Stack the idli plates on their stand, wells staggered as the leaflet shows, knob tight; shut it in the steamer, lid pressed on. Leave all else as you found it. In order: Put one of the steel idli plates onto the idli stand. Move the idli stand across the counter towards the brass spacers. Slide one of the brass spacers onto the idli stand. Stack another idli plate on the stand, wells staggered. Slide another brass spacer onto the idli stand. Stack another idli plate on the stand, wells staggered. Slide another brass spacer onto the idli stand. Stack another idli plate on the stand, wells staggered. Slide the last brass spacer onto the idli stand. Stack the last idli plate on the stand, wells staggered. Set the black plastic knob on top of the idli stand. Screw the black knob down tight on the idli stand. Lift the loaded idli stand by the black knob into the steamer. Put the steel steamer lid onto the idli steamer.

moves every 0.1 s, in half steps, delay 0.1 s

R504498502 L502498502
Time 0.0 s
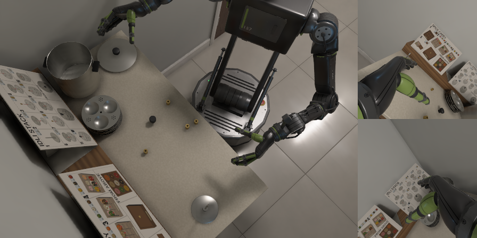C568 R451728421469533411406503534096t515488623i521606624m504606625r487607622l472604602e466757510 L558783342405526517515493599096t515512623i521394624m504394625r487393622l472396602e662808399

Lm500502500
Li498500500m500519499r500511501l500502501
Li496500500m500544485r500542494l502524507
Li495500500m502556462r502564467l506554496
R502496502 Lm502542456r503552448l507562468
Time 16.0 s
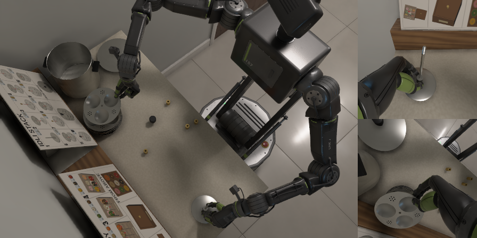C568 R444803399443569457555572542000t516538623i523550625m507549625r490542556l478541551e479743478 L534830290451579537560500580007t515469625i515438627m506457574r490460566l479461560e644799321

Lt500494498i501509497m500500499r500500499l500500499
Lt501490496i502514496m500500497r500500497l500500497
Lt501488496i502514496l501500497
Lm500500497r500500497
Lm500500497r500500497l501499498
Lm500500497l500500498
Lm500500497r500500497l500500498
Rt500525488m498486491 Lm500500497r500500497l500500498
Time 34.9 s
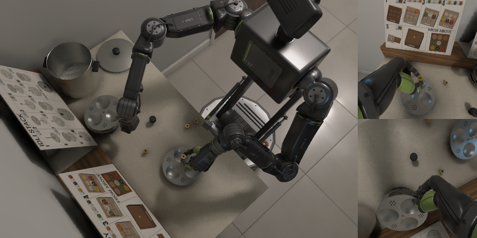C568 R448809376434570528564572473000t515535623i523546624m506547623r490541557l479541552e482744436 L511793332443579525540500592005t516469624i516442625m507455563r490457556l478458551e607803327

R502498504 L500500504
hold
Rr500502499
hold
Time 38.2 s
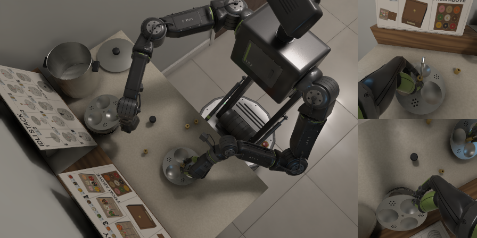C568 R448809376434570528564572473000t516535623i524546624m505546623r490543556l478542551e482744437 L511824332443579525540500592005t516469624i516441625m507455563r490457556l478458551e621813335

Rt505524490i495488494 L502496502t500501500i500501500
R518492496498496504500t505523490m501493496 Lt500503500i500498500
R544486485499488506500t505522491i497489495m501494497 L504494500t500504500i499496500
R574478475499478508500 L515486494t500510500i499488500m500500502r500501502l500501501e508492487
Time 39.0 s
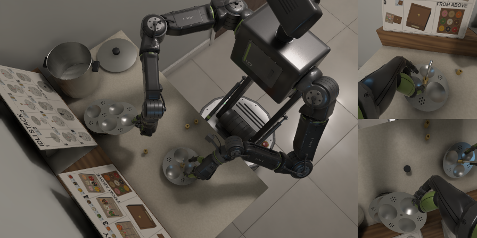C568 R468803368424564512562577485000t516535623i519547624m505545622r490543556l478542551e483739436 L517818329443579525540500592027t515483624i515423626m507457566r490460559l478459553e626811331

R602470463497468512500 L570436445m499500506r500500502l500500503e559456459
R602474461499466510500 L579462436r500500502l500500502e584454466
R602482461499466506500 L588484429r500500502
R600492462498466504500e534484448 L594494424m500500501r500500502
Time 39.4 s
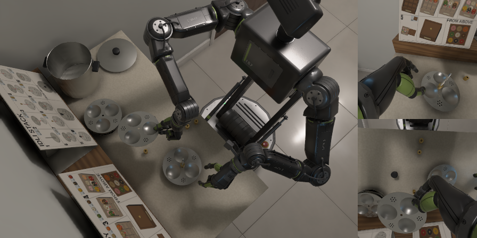C568 R491796359418557491557582499000t516535624i519547624m505545623r490543556l478542551e487733427 L532805317443579525540500592031t515485624i515422626m506456573r490460563l478460558e640801322

R598500460498466502500t503520492m500497498e536494445 L594496424r500500502l501500501
R598506460500466502500e538502445 L583496434r500500502
R596510460500466500500 L561494452
R582508466500468500500 L537496471
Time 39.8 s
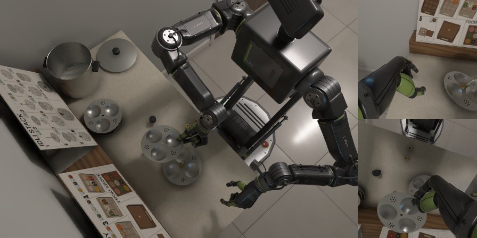C568 R513796349422555469553584513000t515535623i519547624m505545623r490543556l478542551e495732415 L552805300444579525540500591030t515485624i515422626m506456574r490460565l479461559e664787320

R561506474500476500500 L515498488
R538502483500484500500 L502498500
Rt502520492
hold
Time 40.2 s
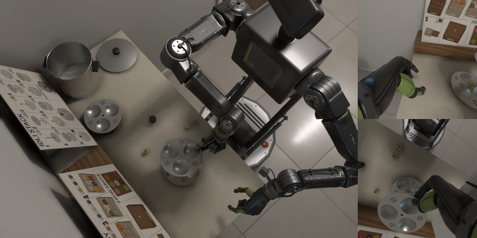C568 R528798342429555456550584524000t515535623i519547624m505545623r490543556l478542551e502733407 L557804296444579525540500591030t515485624i515422626m506456574r490460566l479461560e669782320

R500498504
hold
R504506502
R508520499e501534492
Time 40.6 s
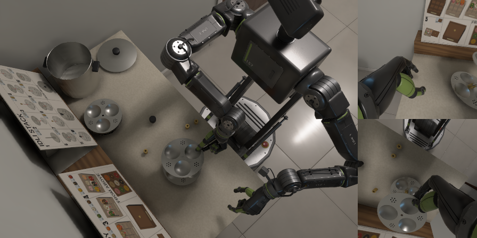C568 R528798342429555455550583524000t515535623i519547624m505546623r490543556l478542551e502733407 L557804296444579525540500592030t515485624i515422626m506456574r490460566l479461560e669782320

R510526499e499546492
R506518499e498536496
R502508502498500500500t501520492e502524496
R500504502e500522498
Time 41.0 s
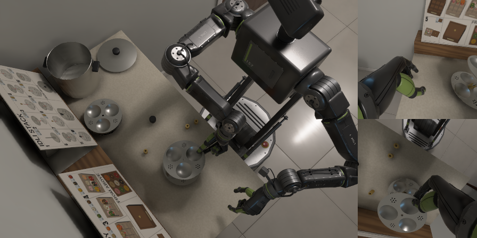C568 R530803341430555455550583524000t515535623i519547624m505546623r490543556l478542551e502741406 L557804296444579525540500592030t515485624i515422626m506456574r490460566l479461560e669782320

R500506504e498518500
R500504502e502508498
R500510504e502512498
R500510504e502516498
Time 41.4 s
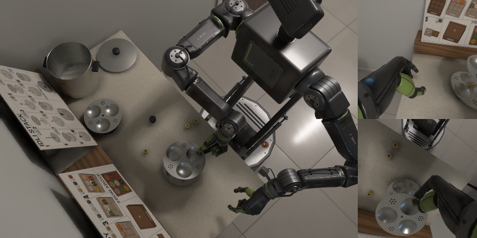C568 R530804341429555455550583523000t514535623i519547624m505546623r490543556l478542551e501744406 L557805296444579525540500592030t515485624i515422626m506456574r490460566l479461560e669782320

R500508504e500518498
hold
Rt500513496i502492497m500499500
R500500502
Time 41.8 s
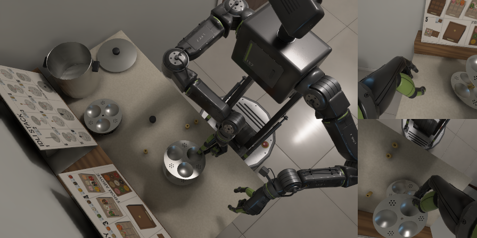C568 R530806341429555455550583523000t514535623i519547624m505546623r490543556l478542551e501747406 L557804296444579525540500592030t515485624i515422626m506456574r490460566l479461560e669781320

Rt500513495i501493497
R498498502i500497499m500497498
R494498503i499500500m500496497
R492500503
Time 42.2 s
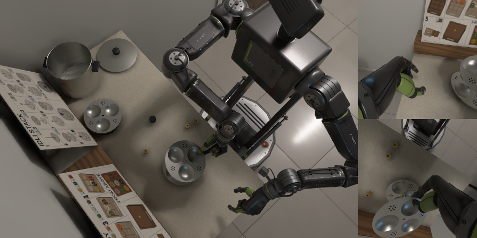C568 R530806341429555455550583523000t513535623i523545624m505548625r490543556l478542551e501747406 L557805296444579525540500592030t515485624i515422626m506456574r490460566l479461560e669781320

hold
R498502502t501512496i499496498m500494497
R500504502
R500508502
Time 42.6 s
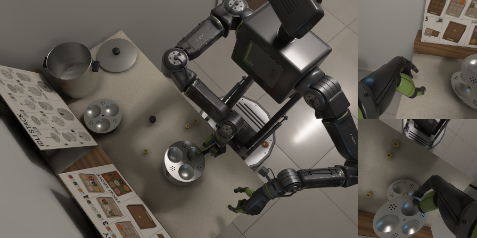C568 R529807341429555455550583523000t513536623i523547625m506549624r490543556l478542551e501747406 L557804296444579525540500592030t515485624i515422626m506456574r490460566l479461560e669781320

R500512504
R500512504t502514496i499499500
hold
hold
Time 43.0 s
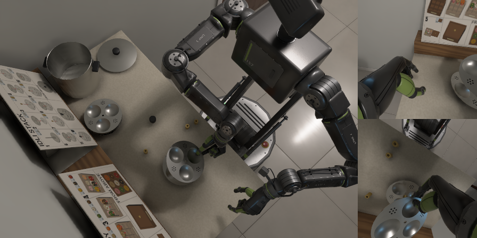C568 R529809341429555455550584523000t513534623i523545624m506548624r490543556l478542551e501749406 L557804296444579525540500592030t515485624i515422626m506456574r490460566l479461560e669781320

Rt504513495i499497499
hold
R500486502
R500466502
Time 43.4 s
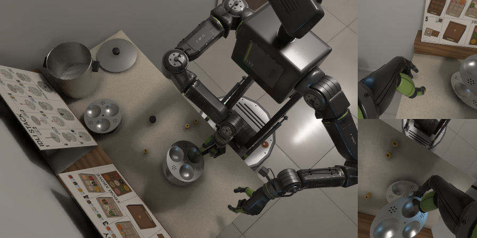C568 R529810341429555455550584523000t514535623i523546624m506549624r490543556l478542551e501749406 L557804296444579525540500592030t515485624i515422626m506456574r490460566l479461560e669781320

R500462502
hold
R498494504500500500500
hold
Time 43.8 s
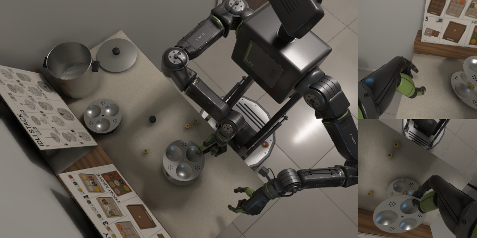C568 R529804341430555455550583523000t515536623i523547625m506548624r490543556l478542551e501746407 L557804296444579525540500592030t515485624i515422626m506456574r490460566l479461560e669781320

hold
hold
hold
R498496502t503513496i498495498m499494497
hold
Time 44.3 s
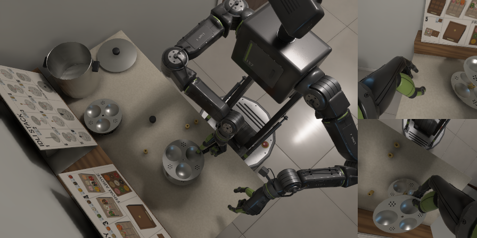C568 R529804341430555455550583523000t515535623i523547625m506548624r490543556l478542551e501746407 L557804296444579525540500592030t515485624i515422626m506456574r490460566l479461560e669781320

hold
R500498504
Ri499494497m500496498
hold
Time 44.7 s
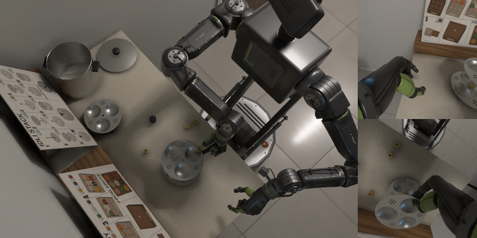C568 R529804341430555455550583523000t515535623i523547625m505547623r490543556l478542551e500746407 L557804296444579525540500592030t515485624i515422626m506456574r490460566l479461560e669781320

R502494502
R506490501
hold
R502498504
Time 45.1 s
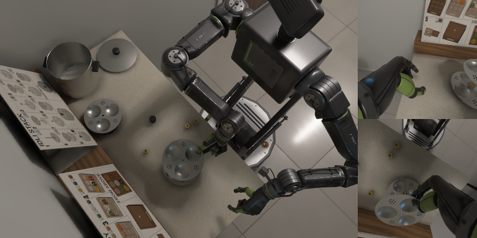C568 R529803341430555455550583523000t515535623i525547624m506547624r490543556l478542551e501746407 L557804296444579525540500592030t515485624i515422626m506456574r490460566l479461560e669781320

R500502504
R500506502
R500510502
R500512504
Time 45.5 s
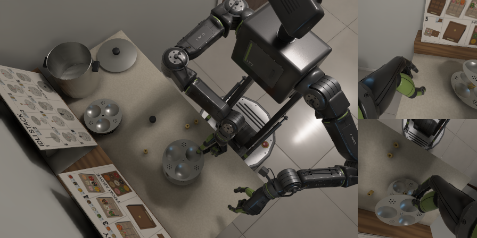C568 R529804341430555455550583523000t515535623i525547624m506547624r490543556l478542551e501746406 L557804296444579525540500592030t515485624i515422626m506456574r490460566l479461560e669781320

R500508504
hold
hold
hold
R500514504500498500500t504514496i497494498
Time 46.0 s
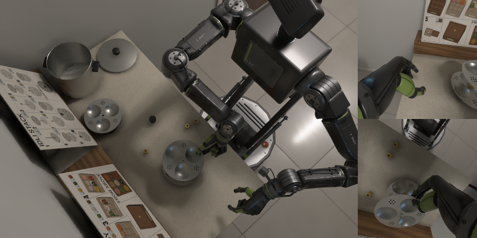C568 R529806341430555455550583523000t515535623i525547624m506547624r490543556l478542551e501747406 L557804296444579525540500592030t515485624i515422626m506456574r490460566l479461560e669781320

R499532508500494498500
R497550510500492496500t504514495i496493497m499495497
R497558510501490494500t503516494i496491496m499494497
R497554508502490496500t503513496i497492497m500495498
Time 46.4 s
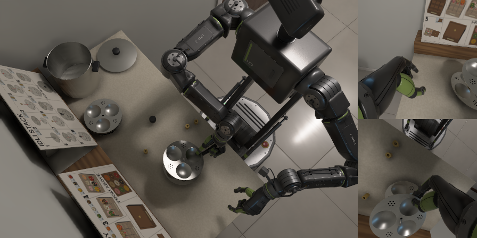C568 R529813342432556453551583525000t516536624i524547625m506547624r490543556l478542551e500751408 L557805296444579525540500592030t515485624i515422626m506456574r490460566l479461560e669781320

R497542508500494498500t503515494i497490496
R497528506500496498500t503518493i497489495m500495497
R497518504500496498500t503520492m499493496
hold
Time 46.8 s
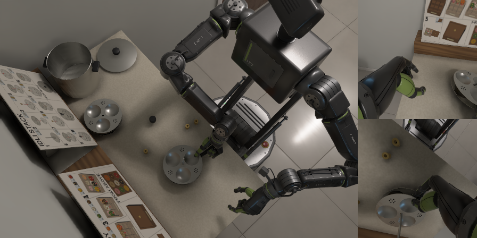C568 R529823343436558450551581528000t516535624i523547625m506547624r490543556l478542551e499757409 L557804296444579525540500592030t515485624i515422626m506456574r490460566l479461560e669781320

hold
R500498502
hold
Rt502515495i495493497m500495497
R500496502t501505498i498498499m500498499
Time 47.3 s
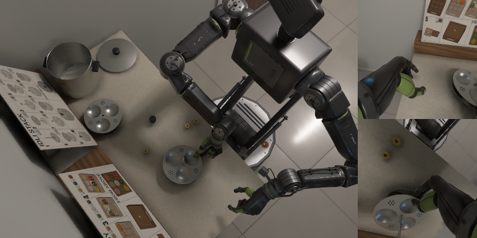C568 R528824343437558449551581529000t516535624i526546624m506547624r490543556l478542551e499758410 L557804296444579525540500592030t515485624i515422626m506456574r490460566l479461560e669781320

Rt500499500i500501500m500501500
R500496502t500497500i502502500m499503500
R500496502t500496500i503507501m500506500
R500494502t500488500i502518499m500518501r500498504l500498504
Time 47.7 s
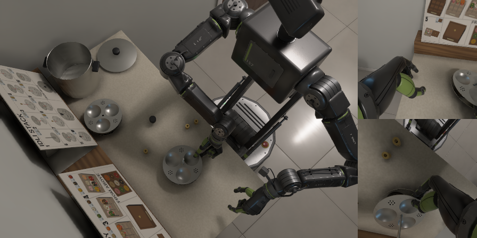C568 R529824343437558449551581529000t516532624i525546624m506548624r490543556l478542551e499758410 L557804296444579525540500592030t515485624i515422626m506456574r490460566l479461560e669781320

R500494504t499487500i500525499l500499503
R505494507t499495500i499520499r500498507l501498506
R509490509t499503500i498509500m501506501r500500504
R514486512i498501502r500500504l500500503
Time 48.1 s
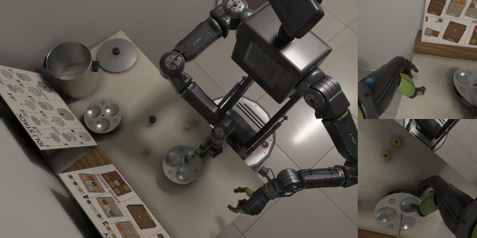C568 R529823343437558449551581529030t515521624i525567624m506565624r490541560l478540554e498757410 L557804296444579525540500592030t515485624i515422626m506456574r490460566l479461560e669781320

R516482516r500500502l500500502 L499496506498502500500
R522478519i499498500r500500502l500500502 L491488525498512500500
R519476526i500498500r500500502 L482480549498524498500
R478474537503500496500 L469484576496538498500
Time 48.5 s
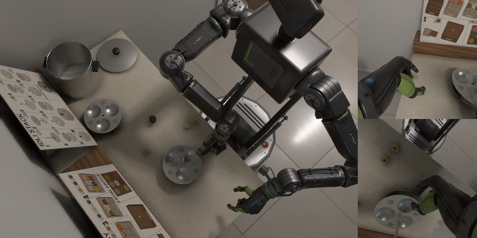C568 R533820346437558449551581529027t515526624i524568626m507567625r490541564l478539558e498756410 L556804298445579527544500590030t515485624i515422626m506456574r490460566l479461560e669781320

R429476549507500493500r500499501 L457492598496546498500
R402484556509500491500e440476584 L453496608496550498500
R399494561509500491500 L453498610496550497500
R399496561509500493500 L455498610496550497500
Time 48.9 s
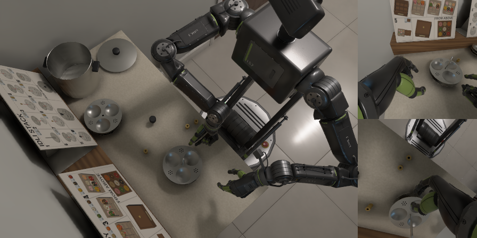C568 R521816355440563451554577532026t515526624i524567626m507567625r490540566l478539559e489751422 L548802318457581540570502571030t515485624i515422626m506456574r490460566l479461560e661784317

R400496558509500493500 L455496608496550498500
R400498556509500493500 L455498608496550498500
R400498558507500493500 L455498610496550498500
R398498559507498493500 L453496610496550498500
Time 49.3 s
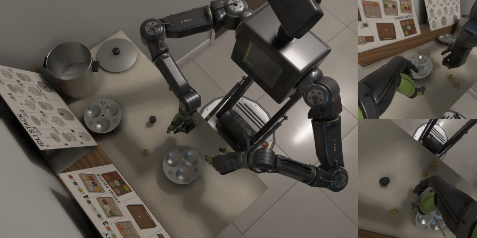C568 R498815368443569455558572538026t515526624i524567626m507567625r490540566l478539559e480750442 L539802342476583550592502539030t515485624i515422626m506456574r490460566l479461560e643792315

R398498559509498493500 L453498610496548498500
R400496558509500493500 L456508602496546498500
R400496558509500493500e496488553 L463524591496544498500
R400496556509500493500 L472554572498536498500
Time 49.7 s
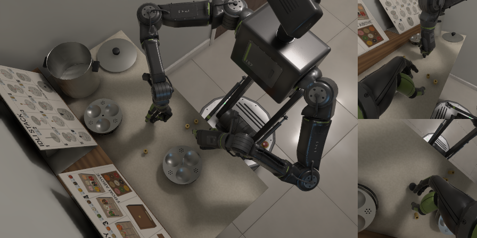C568 R475816380448575459561566543026t515526624i524567626m507567625r490540566l478539559e478749459 L529803366497586552600501503030t515485624i515422626m506456574r490460566l479461560e620797317

R402496556507500493500 L482576553498528498500
R402496556507500493500 L490574531498520500500
R406498554509498495500 L494558519498514502500
R434512538506498497500 L499532508
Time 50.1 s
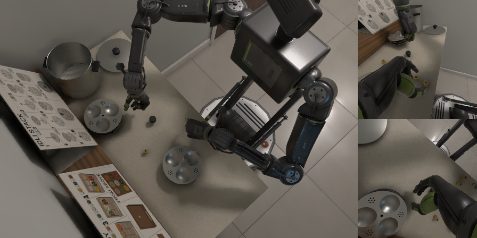C568 R455816392452579463565561546026t515526624i524567626m507567625r490540566l478539559e478748467 L525816378510587549598499481030t515485624i515422626m506456574r490460566l479461560e611802323

R464524520
R487518508502500500500
L504498500
hold
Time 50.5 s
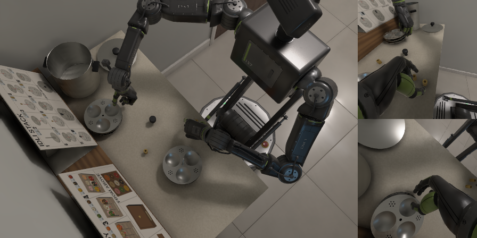C568 R442820399455582465566557549026t515526624i524567626m507567625r490540566l478539559e478750467 L524822379512587548597500476030t515485624i515422626m506456574r490460566l479461560e611803325

hold
hold
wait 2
R506496497 L502496498
hold
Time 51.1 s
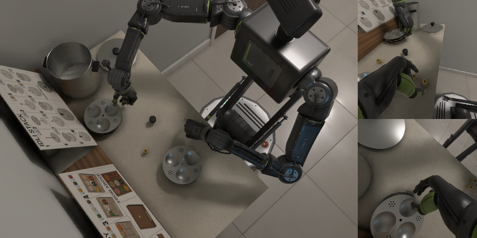C568 R442820399455582465566557549026t515526624i524567626m507567625r490540566l478539559e478750467 L524822379511587548597500477030t515485624i515422626m506456574r490460566l479461560e611803325

hold
hold
R499508492500502502500 L505518505t500495500i500506500
R497518488 L505536511502500500500
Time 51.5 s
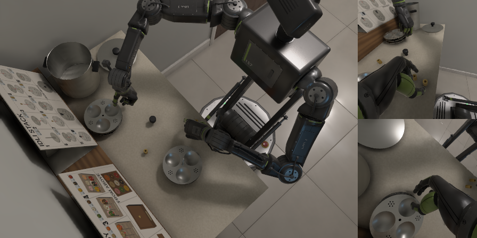C568 R443820398455582465566557549026t515526624i524567626m507567625r490540566l478539559e478750467 L524821379511587548597500477030t515485624i515422626m506456574r490460566l479461560e611803325

R497520490 L506538515t500495500i500506500
R497518494 L508532517500502500500t500496500
R500516498 L506522515t500493499i500508498m500500499l500500499
R504510502 L505512509t500498500i500501500m501500500l500501500
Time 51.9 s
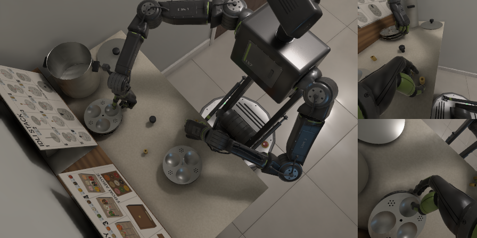C568 R441824396454582466566557548026t515526624i524567626m507567625r490540566l478539559e478753464 L525829382512586549597500476022t515479624i515428626m506456574r490460566l479461560e613806327

R509504505 Lm500500501
R515500510 L504500500m500500501
R518498512
R517496510 L502498500l500499500
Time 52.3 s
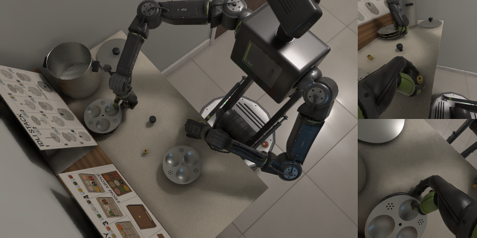C568 R443826397454582466566557549026t515526624i524567626m507567625r490540566l478539559e478753465 L525831383512587549597500476019t515477624i515429626m506456575r490460566l479461560e613807328

Rt500501500
hold
hold
Lt500495500i500506500
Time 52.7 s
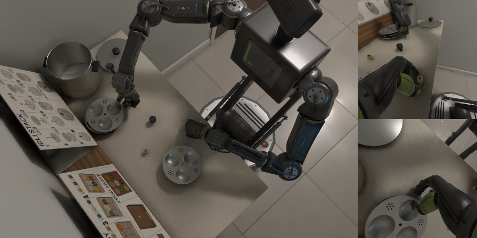C568 R444826399454582466566558548026t515526624i524567626m507567625r490540566l478539559e478753467 L525831383512587549597500476019t515477624i515429626m506456575r490460566l479461560e613807328

hold
Li500506500
Lt500496500i500506500
Lt499496500i500506500
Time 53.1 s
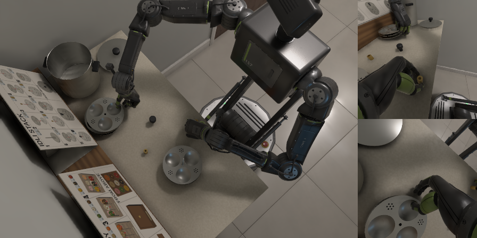C568 R444826399454582466566558548026t515526624i524567626m507567625r490540566l478539559e478753467 L525831383512587549597500476012t515473624i516435626m506456575r490460566l479461560e613807328

Lt499496500i500507500
Rt500501501 Lt500496500i501507500
Lt500499500i500503499
Lt501495498i501507497m500500499r500500499l500500499
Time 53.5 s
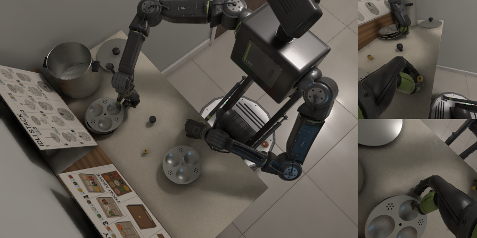C568 R444826399454582466566558548026t515526625i524567626m507567625r490540566l478539559e478753467 L525831383512587549597500476006t515470625i516440627m506456575r490460566l479461560e613807328

Lt501490497i502510496m500500497r500500497l500500497
Lt501487496i502511496l501500497
Rt501501499 Lm500500497r500500497
Lm500500497r500500497l501499498
